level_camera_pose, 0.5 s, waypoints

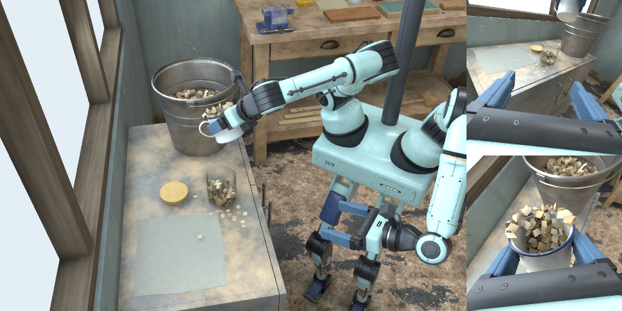R -43 675 949, -49 68 55, 74 -3 68, 81. L 225 787 684, -81 21 55, 56 1 83, 94. Camera 1748, -2 64 77, 100 3 0
R489669487451568555574497568081 L556697421419521555556501583094

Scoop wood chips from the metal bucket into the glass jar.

R496686470447569548563495577071
